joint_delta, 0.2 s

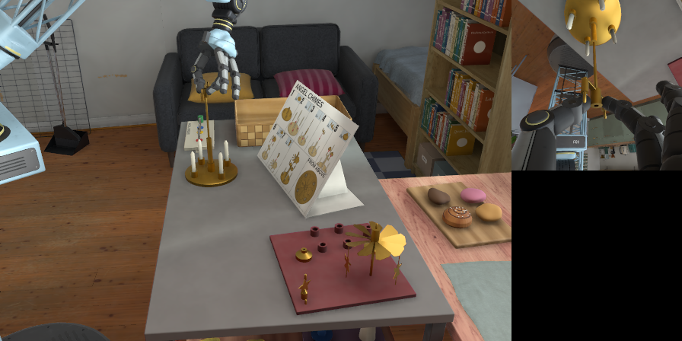R joints 12 47 26 79 -24 92 94, 704 -6 301, -51 -20 -84, 27 -96 7, 14, tips 0 -20 175, 30 95 176, 0 17 178, -30 94 176. Torso joints 587. Camera -62 -1254 798, 53 70 -48, 79 -61 -2

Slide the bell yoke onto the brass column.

R499503498501499496501486t500506498i500501500m500492497r500501500
